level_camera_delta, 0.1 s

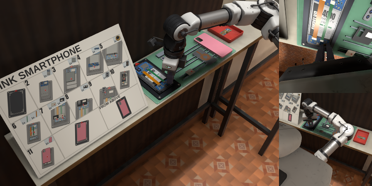R 118 751 763, 0 100 0, 33 0 95, 8. Base. Camera 783, 0 74 68, 100 -1 0

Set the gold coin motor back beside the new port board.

R500502500500500500499 B500500500
